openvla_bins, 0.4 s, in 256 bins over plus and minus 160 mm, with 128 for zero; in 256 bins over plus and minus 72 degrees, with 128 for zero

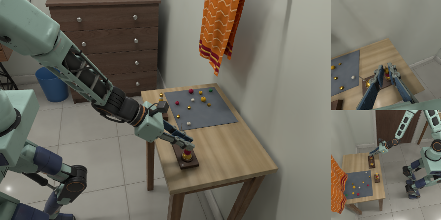R 68 102 751, 76 45 47, 10 64 -77, 17. Base. Camera 653, 5 -76 -65

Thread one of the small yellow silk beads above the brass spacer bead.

128 130 130 128 128 128 22 128 128 128
